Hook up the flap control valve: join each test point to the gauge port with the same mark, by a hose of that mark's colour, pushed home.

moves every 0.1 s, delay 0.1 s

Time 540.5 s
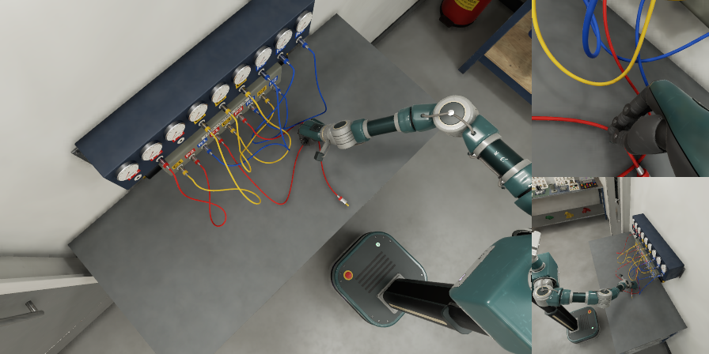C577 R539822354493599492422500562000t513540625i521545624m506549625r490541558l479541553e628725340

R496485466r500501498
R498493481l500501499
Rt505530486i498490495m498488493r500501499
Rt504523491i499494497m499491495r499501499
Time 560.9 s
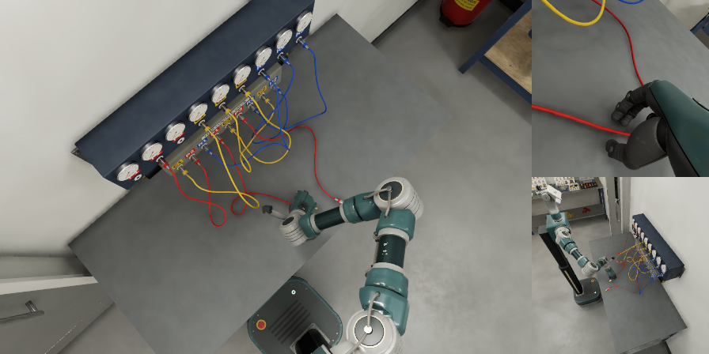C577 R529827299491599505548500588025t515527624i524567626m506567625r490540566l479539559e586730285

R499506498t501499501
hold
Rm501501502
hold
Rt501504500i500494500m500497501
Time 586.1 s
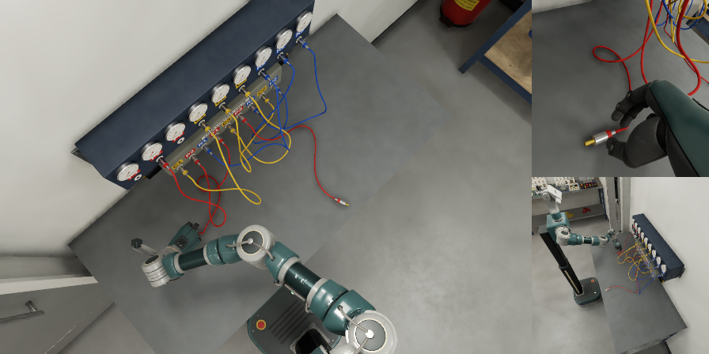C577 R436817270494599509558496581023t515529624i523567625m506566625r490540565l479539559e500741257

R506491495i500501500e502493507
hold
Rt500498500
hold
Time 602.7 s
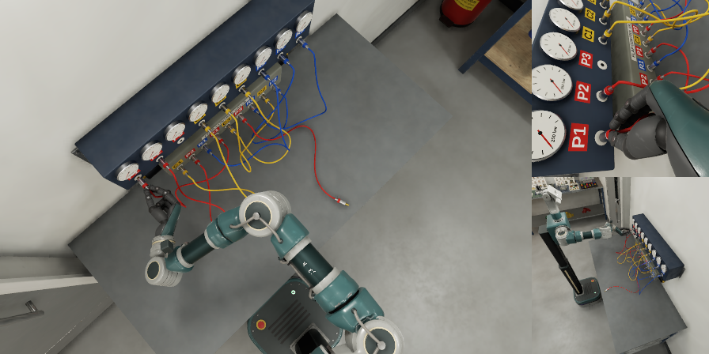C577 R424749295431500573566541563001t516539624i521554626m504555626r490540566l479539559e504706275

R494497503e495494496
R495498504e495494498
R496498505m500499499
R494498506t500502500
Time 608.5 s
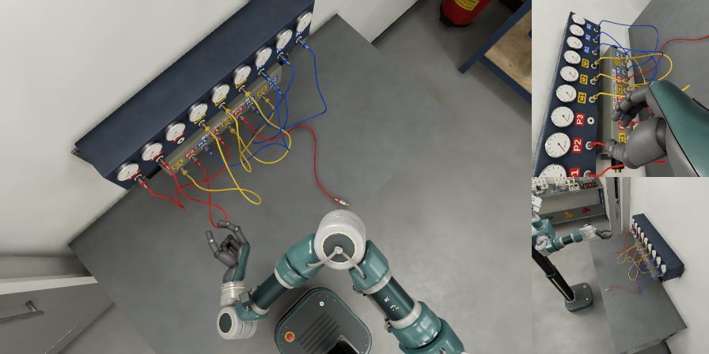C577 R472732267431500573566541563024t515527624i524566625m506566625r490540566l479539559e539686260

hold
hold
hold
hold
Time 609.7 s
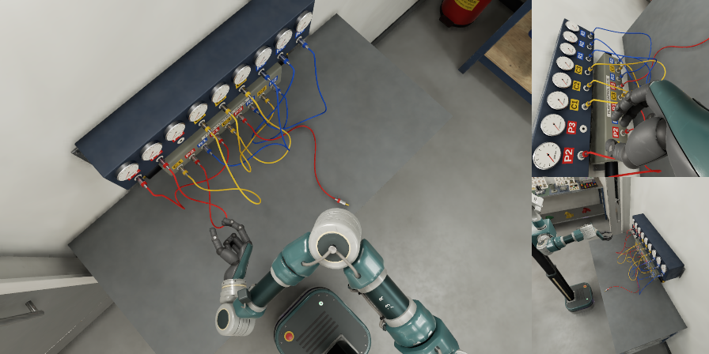C577 R476737270438505578573539556024t515527624i524566625m506566625r490540566l479539559e539685260

R535529511488526490500e498508500
R533526511487527491500e498504499
R530524509486527492500e498507500
R528522509485528493500e501510503
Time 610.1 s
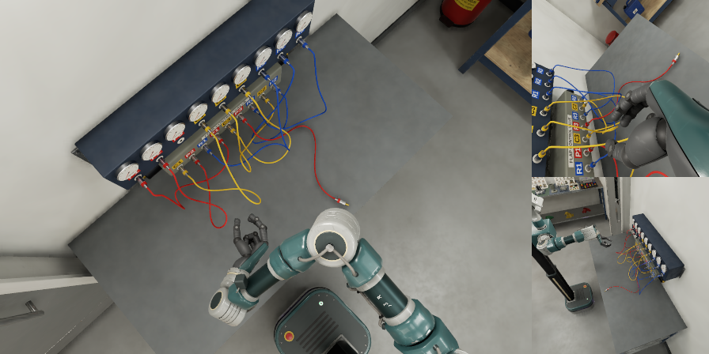C577 R491748275470526592592535520024t515527624i524566625m506566625r490540566l479539559e538688260

R526521510484528494500e505512506
R525521510484527496500e507515508
R525521510484527498500e510516510
R525520510484527500500e514516512
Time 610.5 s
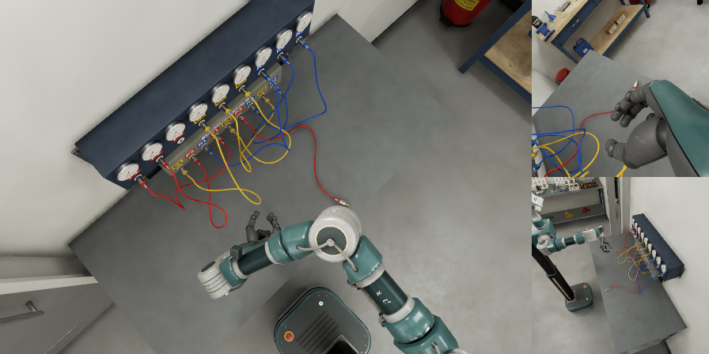C577 R503758280508546588594527478024t515527624i524566625m506566625r490540566l479539559e540692263

R524519511484527502500e515510511
R524520511484527503500e512503508
R524519511484527505500e515501509
R525519511485527507500
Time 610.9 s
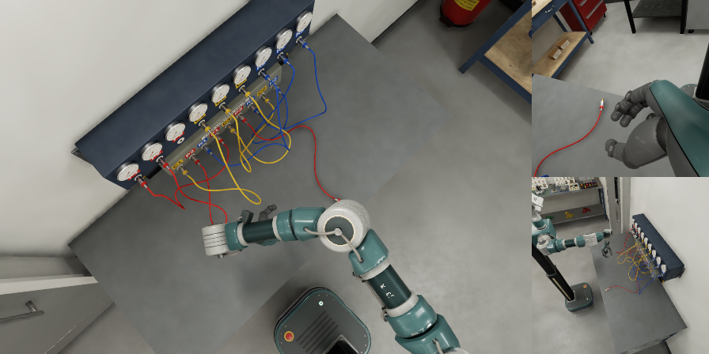C577 R514767284536565567577520439024t515527624i524566625m506566625r490540566l479539559e545696267

R526519511486526508500
R527521512487526509500
R527521512488527511500
R528522511489527512500
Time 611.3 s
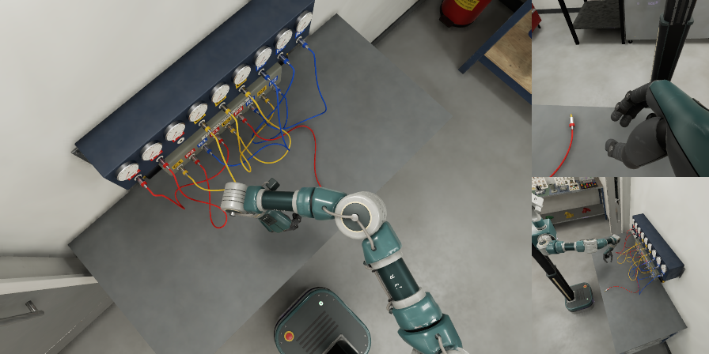C577 R524776288547580537547513413024t515527624i524566625m506566625r490540566l479539559e556700273

R530522511490527513500
R531522511492527514500
R532524512494527515500
R534526512495527515500
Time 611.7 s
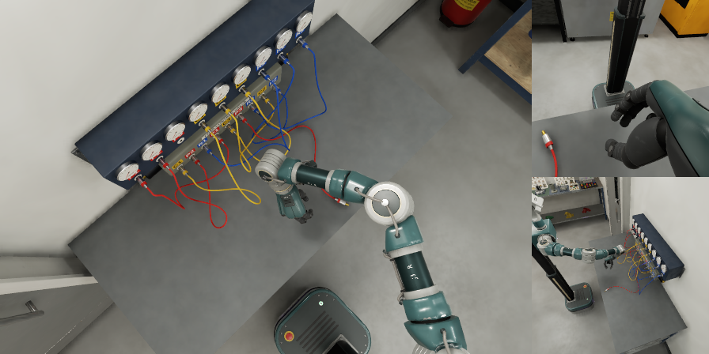C577 R536786292540591509509506401024t515527624i524566625m506566625r490540566l479539559e574706279

R536529512496526516500
R539531512498526516500
R541535512500525516500
R542537513501523514500
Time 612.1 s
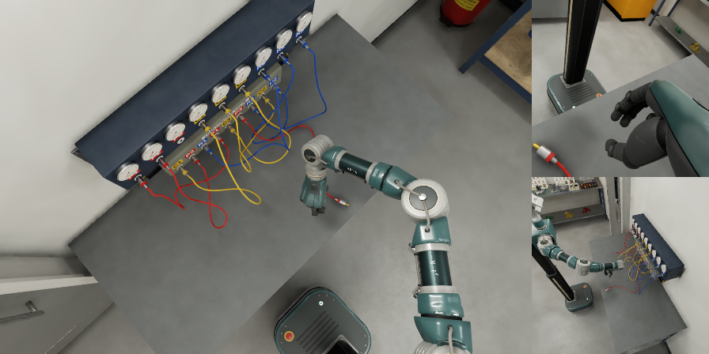C577 R550798297520598493473499404024t515527624i524566625m506566625r490540566l479539559e596712281

R537536511501514509500
R530533509501506504500
R519527506
R513522503
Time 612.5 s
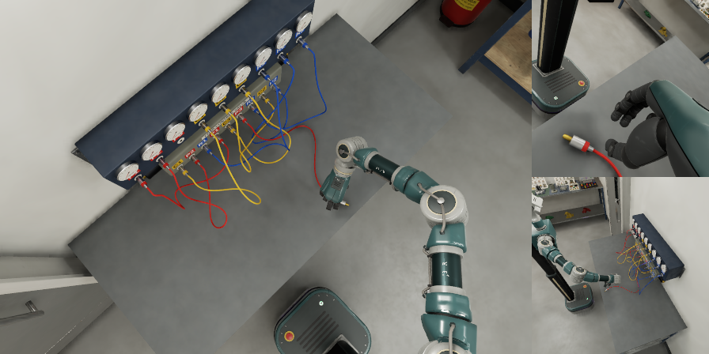C577 R564812302507599492456496410024t515527624i524566625m506566625r490540566l479539559e609719278

R507512500
hold
hold
hold
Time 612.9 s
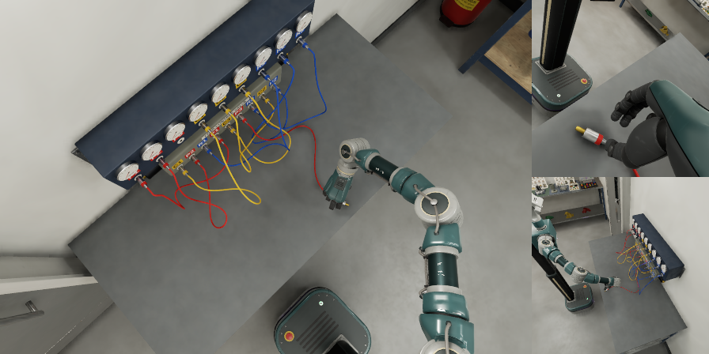C577 R566817303507599492457496410024t515527624i524566625m506566625r490540566l479539559e608723277

hold
hold
hold
R499499499
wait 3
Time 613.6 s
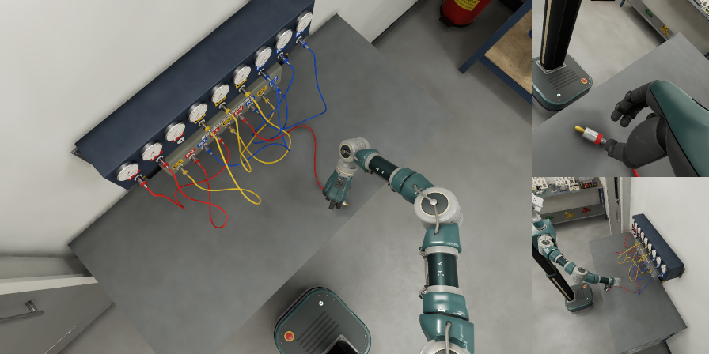C577 R566817303507599492457496410024t515527624i524566625m506566625r490540566l479539559e608723278

R507506497
R512513495
R513518495
R508518496
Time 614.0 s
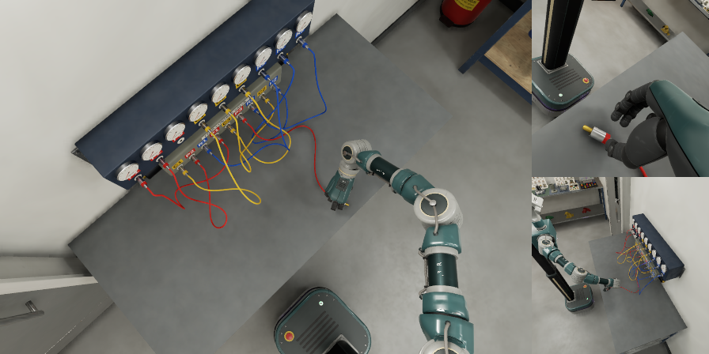C577 R569820302507599492457496410024t515527624i524566625m506566625r490540566l479539559e608724277

R504517497
R501515497
R500512498
R500509498
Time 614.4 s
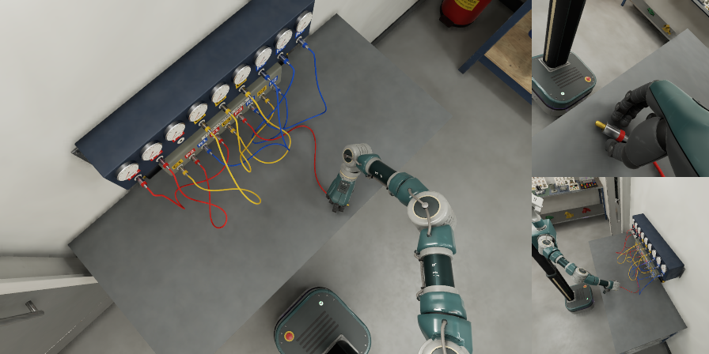C577 R570827302507599492457496410024t516527624i524566625m506566625r490540566l479539559e606729276

hold
Rt498498501
Rt499503500i499498500m500498500
Rt500510498i499494499m500495499r500501498l500500498
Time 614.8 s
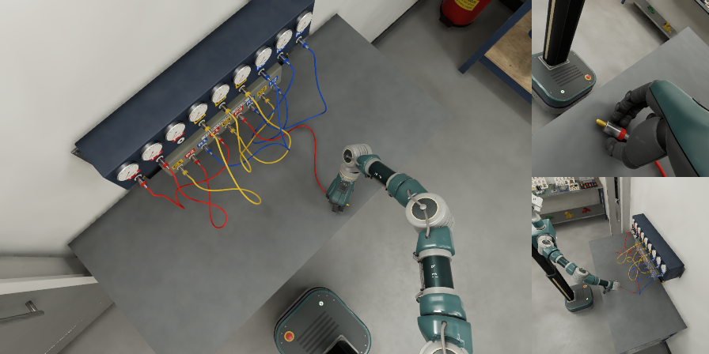C577 R570827302507599493456497410022t516529624i524566625m506566625r490540566l479539559e605729276

Rt500516495i499491497m499492497r500500497
R500506496t501523492i499489496m499490496l501500497
Rt502521492i499489496m499490496r500500497
R500501496r500500497l501501498
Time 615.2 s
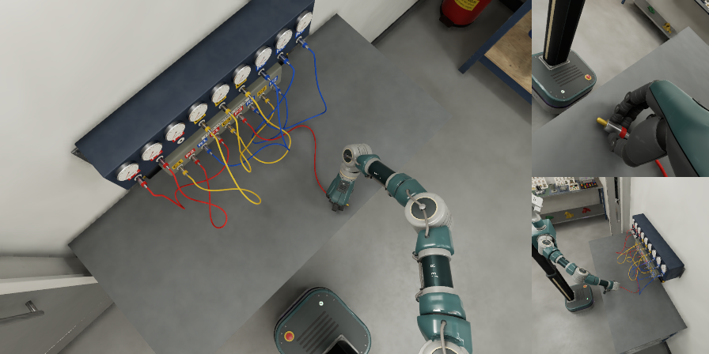C577 R570828303507599492456496410011t516536622i523561624m506561623r490540563l479539557e605730276

R501494496t501519493i498489497m500491497l500500498
R499486493t501520493m500490497r500500497l500500498
R497479489t501521492i498488496l500500498
R492472482500496500500t502522492i498487496m499488496r500501497l500501498
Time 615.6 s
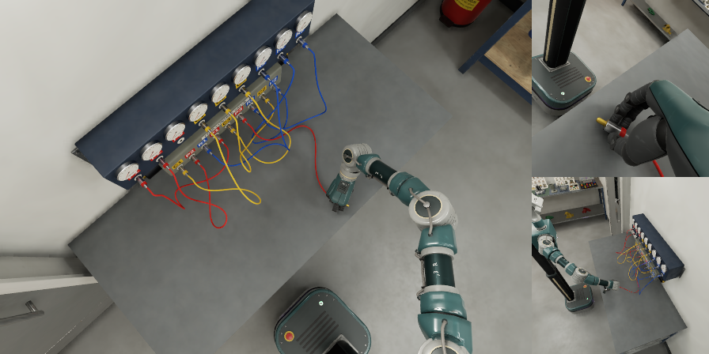C577 R570825301508599492457496410010t516536623i523561625m506561624r490540560l479540554e607728276

R486465475500489500500
R481463472500481500500
R480466474500474499500t501522490r500501499l500501498
R481471477500470499500e484485506
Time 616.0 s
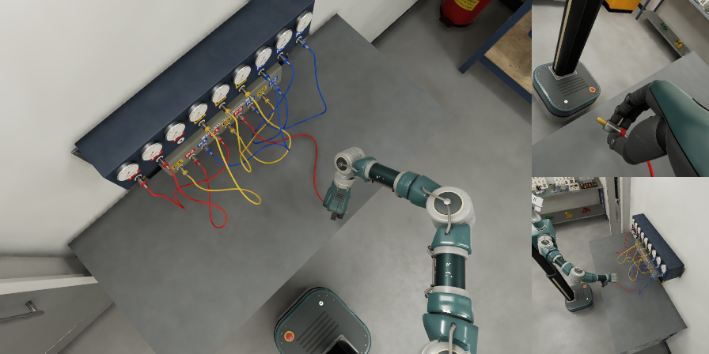C577 R564812292509599494473496404010t517536623i523561625m505560625r490541558l478541552e613719277

R481474480500468500500e480486506
R483476482500468500500r500501499
R484478483500469500500
R484479483501469500500
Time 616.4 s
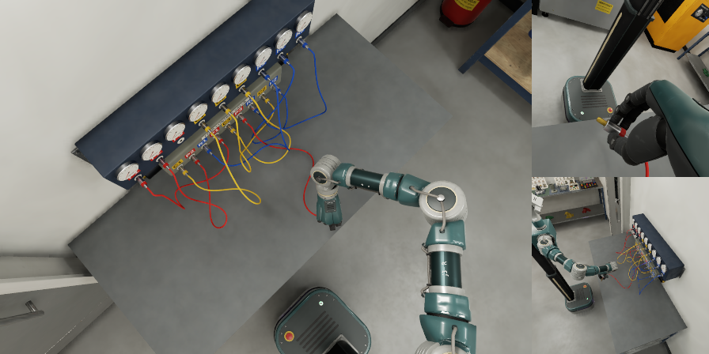C577 R557802285511599499517497402010t517536623i523561625m505560625r490542557l478542551e607713280

R484481484501469500500t501522491r499501499
R483481485500469500500
R484482486500469499500
R484482486500469500500
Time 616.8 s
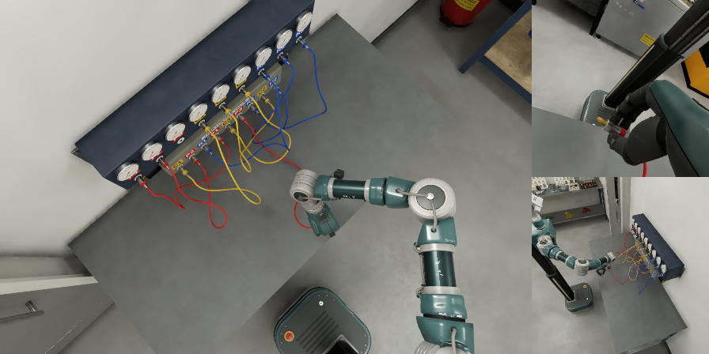C577 R551794280510599504557498418010t517536623i523561625m505560625r490543556l478542551e599710281

R484482486501468500500e478489501
R484482486500469500500e477487501
R483482487500469500500
R483483487500469500500
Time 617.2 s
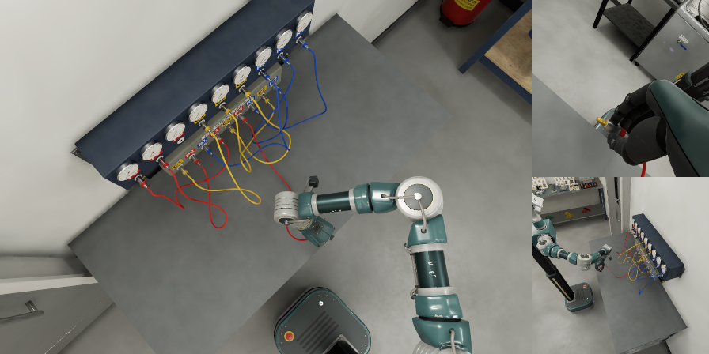C577 R544788275507599508586498449010t517536623i523561625m505560625r490543556l478542551e590705281

R483481488500469501500
R483483487500469500500
R481482488500469500500e479481497
R480482488500469500500e475476495
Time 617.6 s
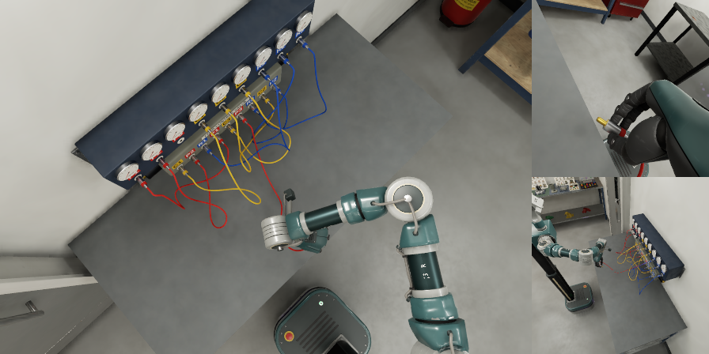C577 R537780271502599510600499491010t517536623i523561625m505560625r490543556l478542551e582701281

R479481488500469501500e480476495
R478481488500469500500t500522491e481483494
R476479489500469501500e484484494
R475478490500470501500e486484494
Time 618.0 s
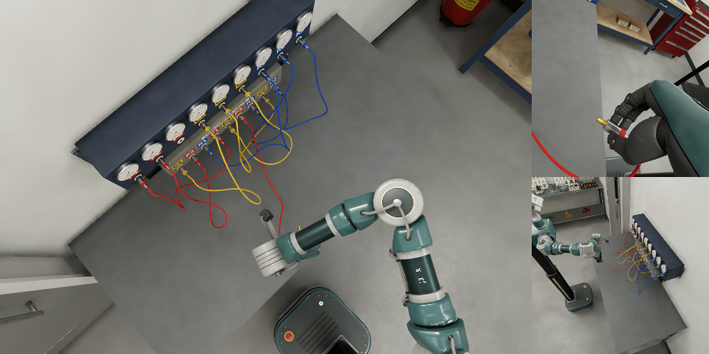C577 R528773267498599510594499533010t516536623i523561625m505560625r490543556l478542551e574692279

R475478490500473501500e488484494
R477480492500478500500e489486494
R479484494500483500500e490485494
R486489496500490500500e492486494
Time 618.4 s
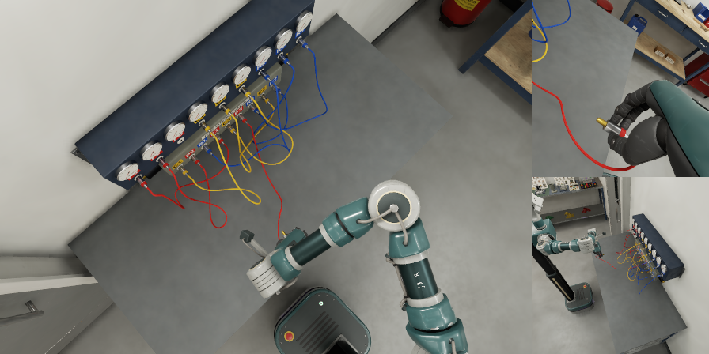C577 R518765263494599508577500564010t516535623i523561625m505560625r490543556l478542551e568685276

R493494498
R499498498500499500500
hold
hold
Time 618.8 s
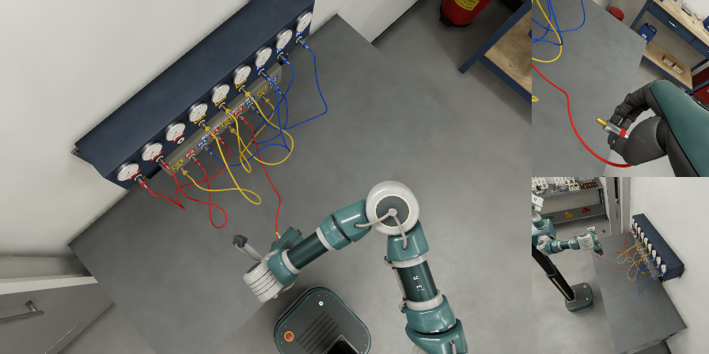C577 R516763263493599507572500569010t516535623i523561625m505560625r490543556l478542551e566682275

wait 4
R500500499
hold
hold
hold
B503500500
B510500500
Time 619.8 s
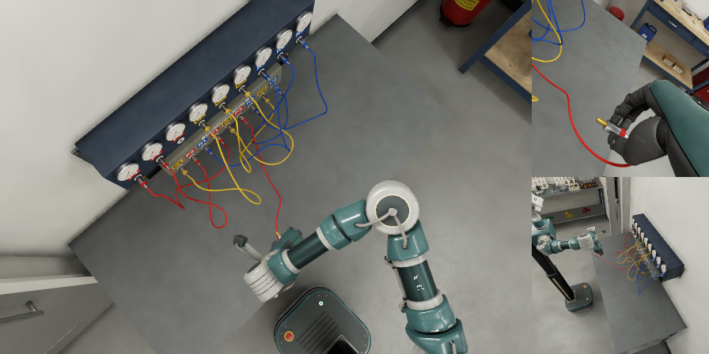C577 R516763263493599507573500569010t516535623i523561625m505560625r490543556l478542551e566682275

R499500498 B521501500
B532501500
B541501500
Rt499522491m500488494 B546501500
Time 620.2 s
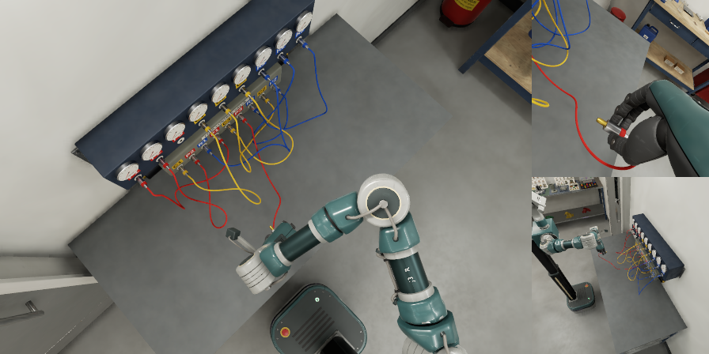C577 R510763269493599508573500569010t516535623i523561625m505560625r490543556l478542551e561682279

B547501500
B543501500
B537500500
B527500500
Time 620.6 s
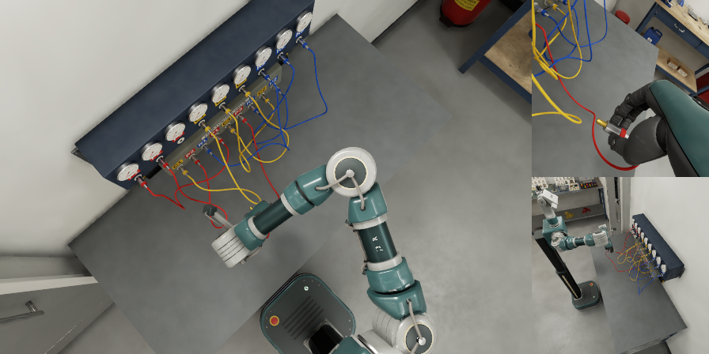C577 R496763283493600507573500569010t515535623i523560625m506560624r490543556l478542551e548682293

B516500500
hold
hold
hold
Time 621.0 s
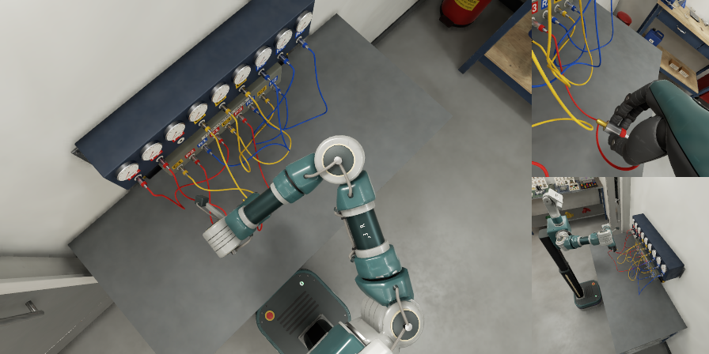C577 R492763287493599507573500569010t515535623i523560625m506560624r490543556l478542551e543682298

hold
hold
hold
Rt501523491
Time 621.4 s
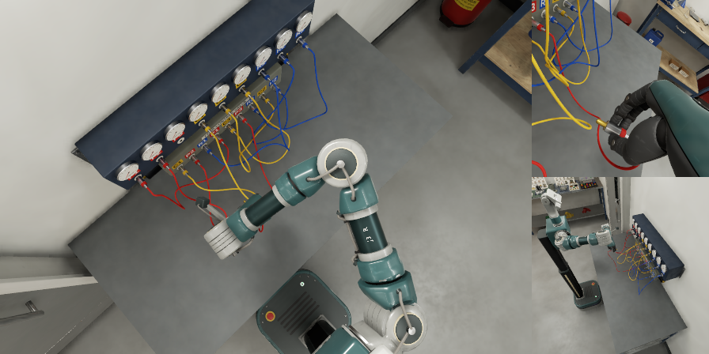C577 R492763286493599507573500569010t515535623i523560625m506560624r490543556l478542551e543682298

hold
hold
hold
hold
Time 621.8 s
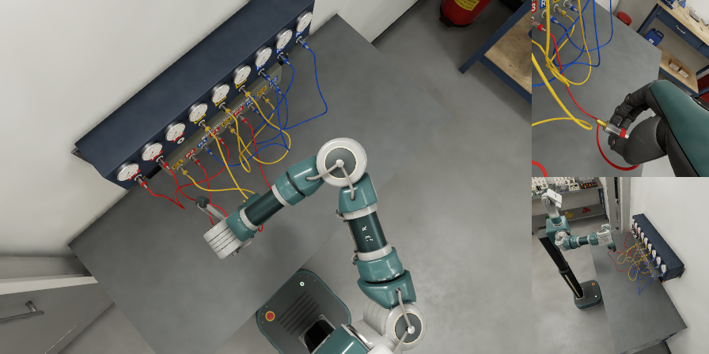C577 R492763286493599507572500569010t515535623i523560625m506560624r490543556l478542551e543682298

hold
R494493504497500503500
R487487511494500506500
R479480519489501512500
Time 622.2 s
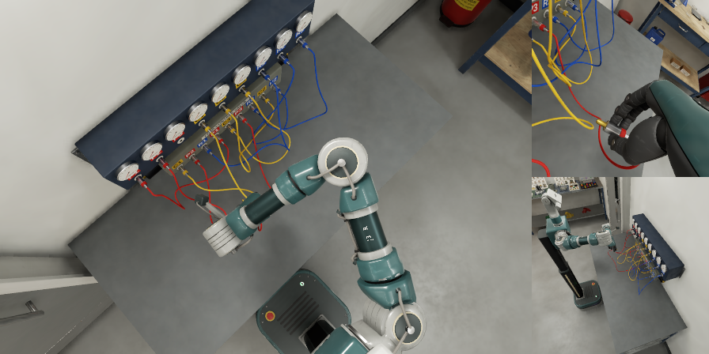C577 R491762287491599505572503569010t515535623i523560625m506560624r490543556l478542551e544682298

R476478523484502516500
R474477525482502519500
R475480525482501520500t502523491
R474483525482501520500
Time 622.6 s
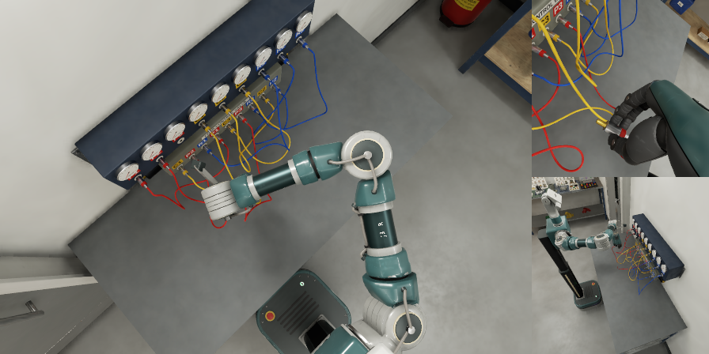C577 R480753296470594485570533563010t515535623i523560625m506560624r490543556l478542551e554682301

R472485526482501519500
R472489526485501516500
R474493525490501513500
R479499520495501508500
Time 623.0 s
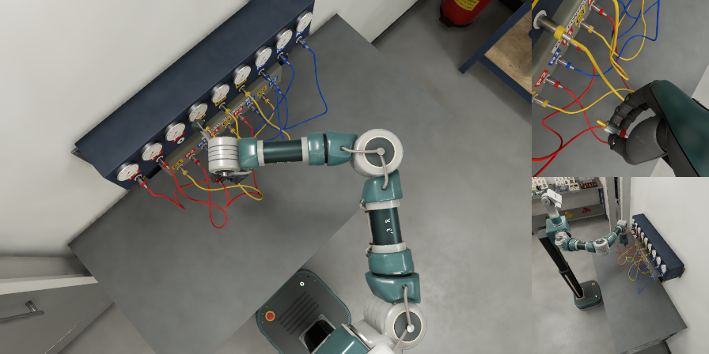C577 R469747307449578465560562551010t515535623i523560625m506560624r490543556l478542551e561687303

R484503513
R491502505
R497501501500500500500
hold
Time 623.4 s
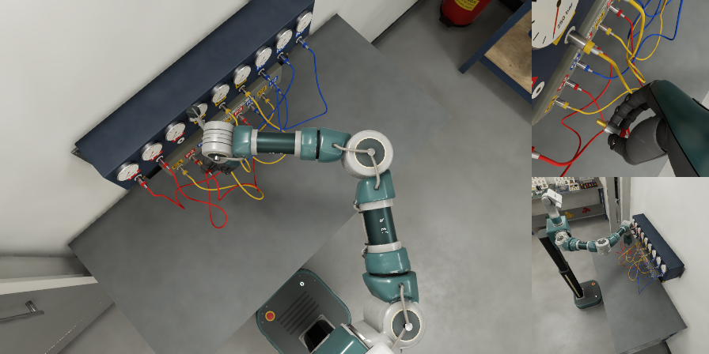C577 R463748312445575463557566549010t515535623i523560625m506560624r490543556l478542551e557690303

hold
hold
hold
R493499504502501501500e494496498
R486499512503502502500e488497497
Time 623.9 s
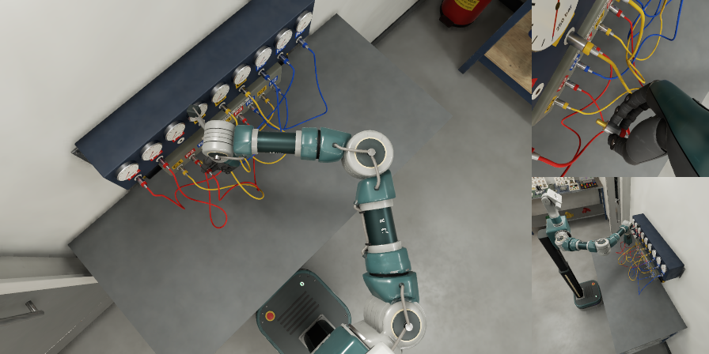C577 R463748312445575463557566549010t515535623i523560625m506560624r490543556l478542551e557690303

R480498518503503502500t503523490e479502497
R478499521503502502500e477504496
R479499520
R482499517501501501500
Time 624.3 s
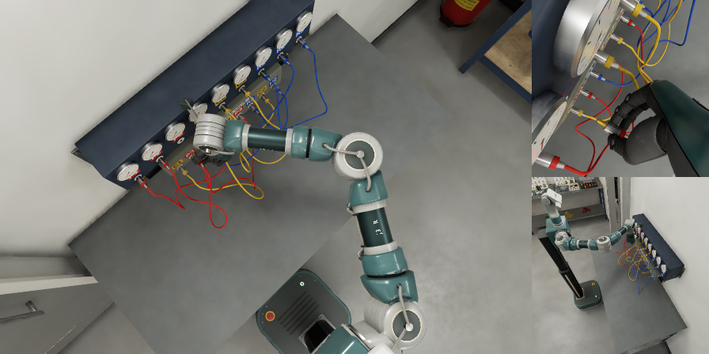C577 R456748319442575467556566550010t516535623i523560625m506560624r490543556l478542551e550689302

R487498512
R491499508
R493499506
R494499504
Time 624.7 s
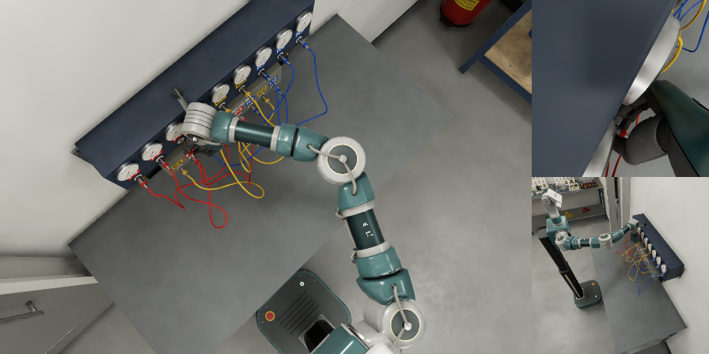C577 R450748325441574468556566550010t516535623i523560625m506560624r490543556l478542551e543691300

R496499503
R497499501
hold
hold
